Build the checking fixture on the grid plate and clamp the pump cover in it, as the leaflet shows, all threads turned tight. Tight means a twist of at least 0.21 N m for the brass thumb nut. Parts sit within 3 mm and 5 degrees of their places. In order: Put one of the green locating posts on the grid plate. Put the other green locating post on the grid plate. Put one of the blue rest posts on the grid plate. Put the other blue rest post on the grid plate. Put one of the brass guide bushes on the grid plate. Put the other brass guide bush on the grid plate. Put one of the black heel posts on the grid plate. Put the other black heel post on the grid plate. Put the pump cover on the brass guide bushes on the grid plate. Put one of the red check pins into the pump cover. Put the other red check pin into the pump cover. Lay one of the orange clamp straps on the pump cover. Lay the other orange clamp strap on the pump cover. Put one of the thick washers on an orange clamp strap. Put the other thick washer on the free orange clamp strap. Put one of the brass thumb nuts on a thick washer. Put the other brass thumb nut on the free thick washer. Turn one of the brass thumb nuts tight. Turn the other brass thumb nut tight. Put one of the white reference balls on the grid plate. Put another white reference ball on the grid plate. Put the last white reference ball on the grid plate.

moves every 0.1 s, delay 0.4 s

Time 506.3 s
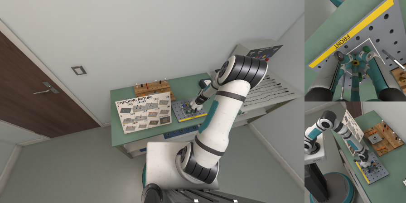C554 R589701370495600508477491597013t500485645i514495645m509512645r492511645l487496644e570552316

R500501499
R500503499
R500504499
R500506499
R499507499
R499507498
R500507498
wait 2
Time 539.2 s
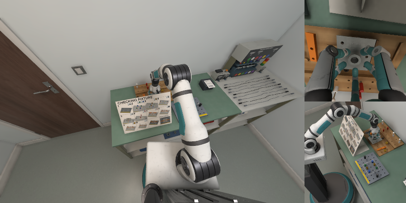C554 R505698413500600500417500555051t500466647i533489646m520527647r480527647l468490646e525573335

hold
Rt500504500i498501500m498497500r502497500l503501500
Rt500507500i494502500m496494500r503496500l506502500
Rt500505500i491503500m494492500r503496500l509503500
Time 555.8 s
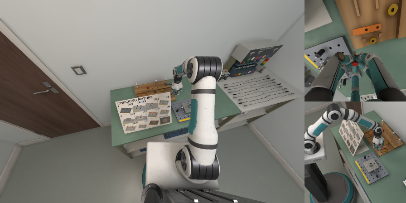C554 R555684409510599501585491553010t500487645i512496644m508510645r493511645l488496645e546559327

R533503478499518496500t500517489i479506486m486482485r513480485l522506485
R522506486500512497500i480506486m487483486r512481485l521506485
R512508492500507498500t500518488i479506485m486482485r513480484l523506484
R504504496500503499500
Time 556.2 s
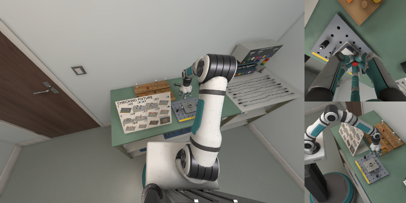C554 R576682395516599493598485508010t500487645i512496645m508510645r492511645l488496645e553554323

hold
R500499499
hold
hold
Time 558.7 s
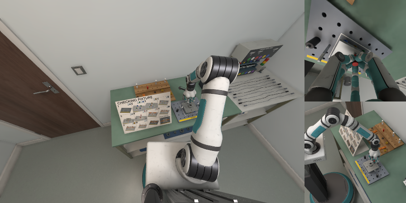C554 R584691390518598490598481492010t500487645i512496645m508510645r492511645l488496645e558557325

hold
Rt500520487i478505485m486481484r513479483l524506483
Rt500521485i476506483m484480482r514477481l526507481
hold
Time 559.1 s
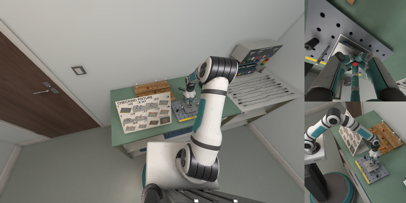C554 R584693390518598490598481492010t500487645i512496645m508510645r492511645l488496645e558558326

Rt500514491i483504489m489486489r510484488l518504488
Rt500503498i496501498m497496498r503496498l504501498
Rt500499500i501500500m501500500r500501500l499500500
Rm500501500
Rt500499500m500501500r500500499
Ri501499499m500500499r500500499l500500499
Rt500498499i502499499m501501499r499501499l499499499
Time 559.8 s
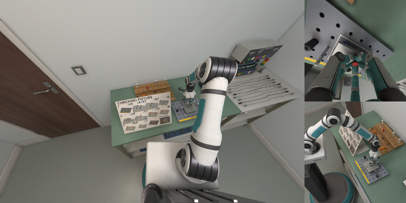C554 R584693390518598490598481492012t500486646i513495645m508511645r492511646l487495645e558559326

Ri502499500l498499500
Rt500499500r499501500
Ri500500501l499500500
R501496499i499500500
R500488499
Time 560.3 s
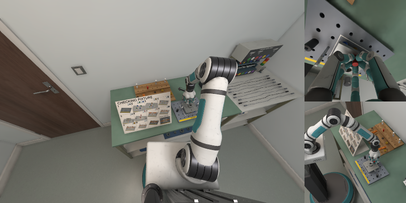C554 R584693390518598490598481492015t500484646i515495645m509512645r491513645l486495645e558559326

R496482501500498501500i499500500
R484481508499493502500t500499501i501500501m501501501r499501501l498500501
R472485514499489503500t500498500i502499501m502502501r498502501
R463491520499486503500t500498500i503499501r498502501
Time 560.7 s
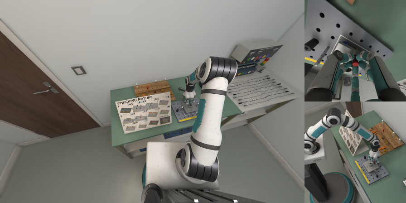C554 R584693390518598490598481492017t500483645i516495645m510513645r491514645l484495645e558559326

R459496521499484503500t500499500m501502501l498499501
R460500521500483504500t500499501
R462501519500483504500
R464500518500483504500
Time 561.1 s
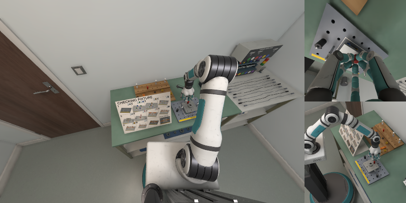C554 R577686393516598491599484501019t500482646i516494645m510514645r490514646l483495645e554556324

R464500518500483504500
R466500518500483503500
R466501517500483503500
R467501517501483504500
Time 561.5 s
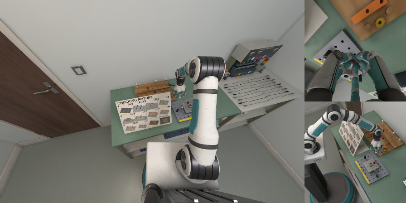C554 R560686403514599494596489526023t500480647i518494646m511516646r489516646l482494646e547559328

R468500517501483504500
R468500517501483503500
R467500517501483503500
R467500517501483503500
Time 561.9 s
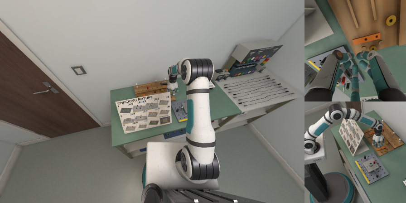C554 R546686410511599496588492547023t500480647i518494646m511516646r489516646l481494646e541563331

R467501517501483502500
R466501517501483502500
R465500518502482503500
R465500519502483503500
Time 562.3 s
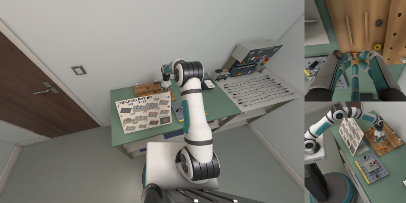C554 R529687419506600499571496571023t500480647i518494646m511516646r489516646l481494646e535569334

R464500519502483502500
R462501519502483502500
R461501520502483502500
R462504520502485502500
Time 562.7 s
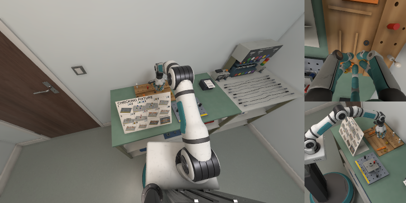C554 R514687428503600502549497587023t500480647i518494646m511516646r489516646l481494646e529577338

R468506517502488501500
R479508510502491501500
R490507505502495501500
R497503501501498501500
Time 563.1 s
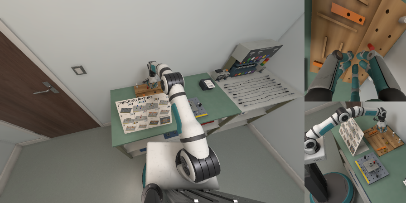C554 R499688435500600504529496596023t500480647i518494646m511516646r489516646l481494646e522590341

hold
hold
hold
hold
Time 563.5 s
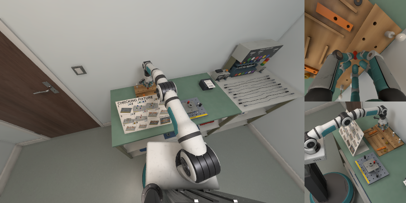C554 R487692442498600506512494599023t500480647i518494646m511516646r489516646l481494646e518605343

hold
R502498498
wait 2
R502506499t500499500i501500501m501501501r499501501
R502514499501500500500t500498500i502500501m502502501r499502501l498499501
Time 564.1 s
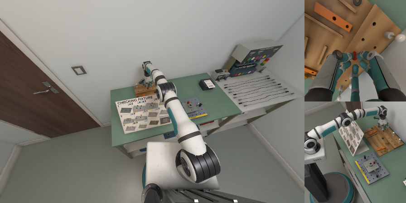C554 R486692443497600506511494599023t500480647i518494646m511516646r489516646l481494646e518606343

R502515499m502502500l498499500
R501509498i502500500
R501504498r499501500l499500500
hold
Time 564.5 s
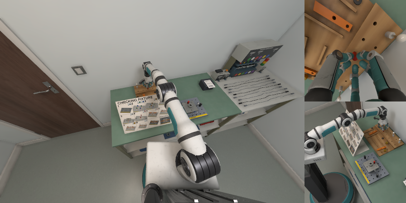C554 R487694443497600506511494599024t500480647i519494647m512516647r488516647l481494646e518607344

hold
hold
Rt500504500i496501500m498498500r503497500l503501500
Rt500505500i495501500m497497500r503495500l505502500
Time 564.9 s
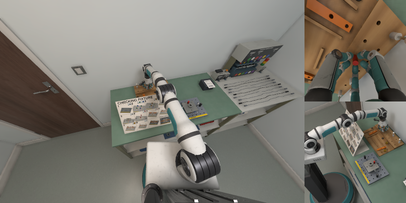C554 R487698443498600507511493599028t500478647i521494647m513518646r487518647l480493646e518609344

Rt500505500i495501500m497496500r503495500
Rt500505500i494502500m497496500r503495500l505502500
Rt500504500m497496500l505501500
Rt500503499i496501498m498497499r503496498l504501498
Rt500509495i487504492m493490493r509488492l513504493
Rt500514491i481506486m489484487r513483486l519506487
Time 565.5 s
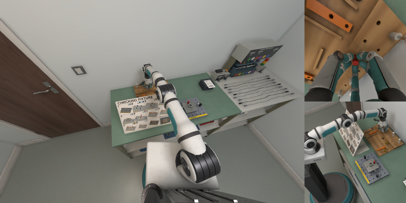C554 R487698443497600507511493599020t500483647i517494647m511515647r489514647l483495647e518610344

R501493498t500512493i483506489m490486490r511485489l516505490
R501483498t500513492i481506488m489485489r512483487l518506488
R508476496500499500500t500516490i478507485m487482486r515481484l521507485
R521475492i477507484m487482485r515480483l522508484
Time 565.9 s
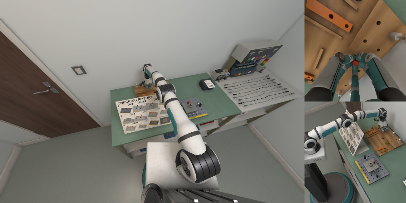C554 R487698443497600507511493599014t500486647i514495647m509513647r491512647l486496646e518610344

R535479487500498500500
R545485482500497500500
R549490479499496500500
R550492478499496500500
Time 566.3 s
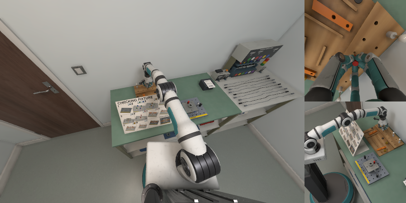C554 R488693442498600507511493599010t500487646i513496646m508511645r492510646l488496645e519603343

R550493478499496500500
R550494477500495499500
R549494476500495499500
R547493474499495500500
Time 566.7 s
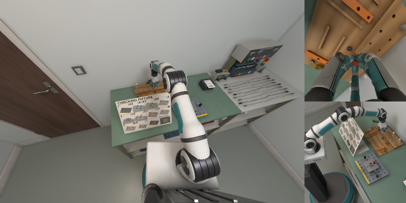C554 R505686436497600507506493600010t500487646i513496646m508511645r492510646l488496645e527582340

R547493473499495500500
R546493471499495499500
R545493469499495499500
R543494468499495500500
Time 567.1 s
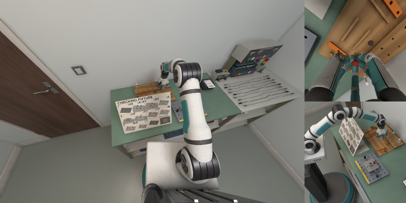C554 R526684426497600507499493600010t500487646i513496646m508511645r492510646l488496645e537569334

R542494467500495500500
R542494465500496499500
R540494464499496499500
R539495463499496500500
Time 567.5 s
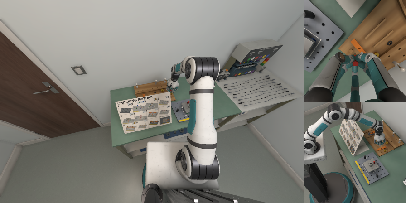C554 R546681413497600505492494599010t500487646i513496646m508511645r492510646l488496645e546559327

R538495461499496500500
R537495460500497499500
R535496460500497499500
R534498461499497500500
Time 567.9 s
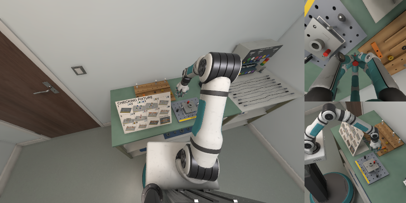C554 R564679399497600505485495599010t500487646i513496646m508511645r492510646l488496645e553550319

R529503466499498500500l521507485
R521510474
R512515484
R504516493500499500500
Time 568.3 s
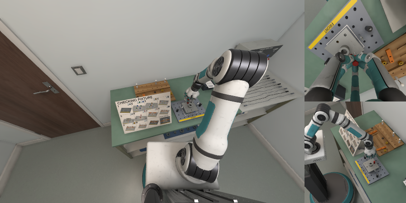C554 R580678382497600505480495598010t500487646i513496646m508511645r492510646l488496645e560544309

R501512498
R500505499
hold
hold
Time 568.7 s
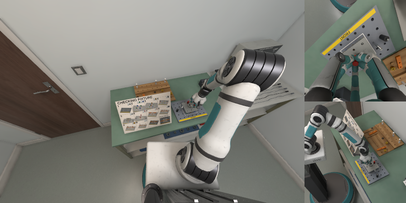C554 R589682371497600504478495597010t500487646i513496646m508511645r492510646l488496645e564543306

hold
hold
hold
R499500500
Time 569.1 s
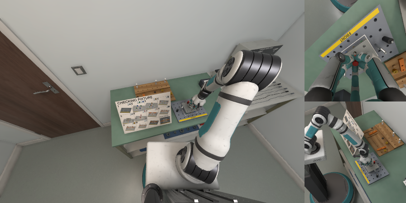C554 R589685370497600504477495597010t500487646i513496646m508511645r492510646l488496645e565544308

hold
Rt500517489i478507485m488482486r515480482
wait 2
R500500499500500499500
R500502499
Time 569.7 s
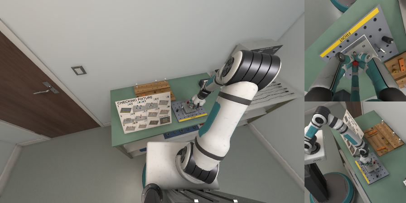C554 R589685370497600504477495597010t500487646i513496646m508511645r492510646l488496645e565544308

R500504499500500499500
R501504499i477507484m487482485r515479482
R500504499
R500504499
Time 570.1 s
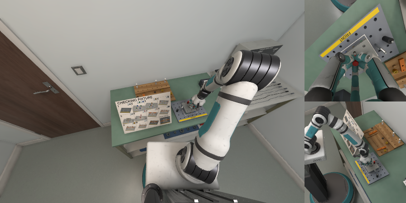C554 R589686370497600504477495597010t500487646i513496646m508511645r492510646l488496645e565544308

R500504499
R501504499
R500504499
R500504499
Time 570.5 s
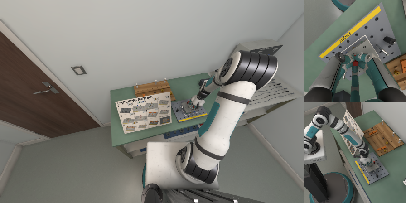C554 R589688370498600504477495597010t500487646i513496646m508511645r492510646l488496645e565545309

R500504499
R500505499
R500506498t500518488r516479482l522508484
R500506499
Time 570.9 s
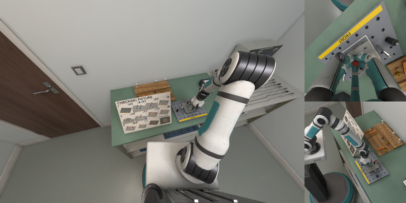C554 R589690370498600504477495597010t500487646i513496646m508511645r492510646l488496645e566546311

R501503499
Rm487481485r516479481
R500500499i476508483
Rm486481484r516478481
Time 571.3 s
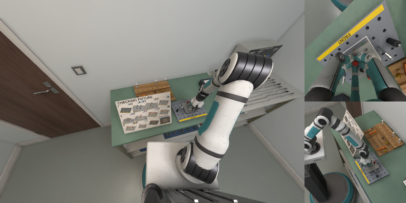C554 R589693370498600504477496597010t500488645i513496646m508511645r492510646l488496645e566548312

hold
Rt500510495i487504493m493490493r509488492l512504493
Rt500499500i499500500m500499500r501500500l501500500
Ri501500500m501500500r500501500l499500500
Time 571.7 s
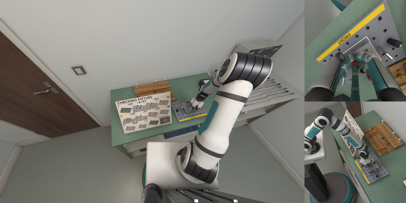C554 R589693370498600504477495597010t500488645i513496646m508511645r492510646l488496645e567548313

Rm500501500
Rt500500499i500500499m500501499r500500499l500500499
Rt500499499i501500499m500501499r499501499l499500499
Rt500497499i503499499m502503499r498502499l497499499
Rt500497500m502503500r498502500
Rt500498500
Rr500501500
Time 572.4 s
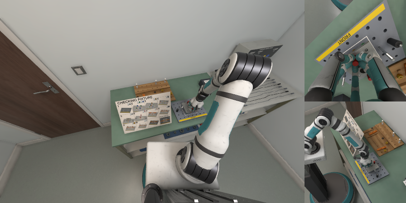C554 R589693370498600504477495597014t500485646i515495646m509512645r491512646l486495646e567548313

Ri500500501m501502501
Rt500501500
R500493499m500502501
R500482499
R498474502t500499501m500500501r499501501l500500501
R494470506t500498501i501500500l499500501
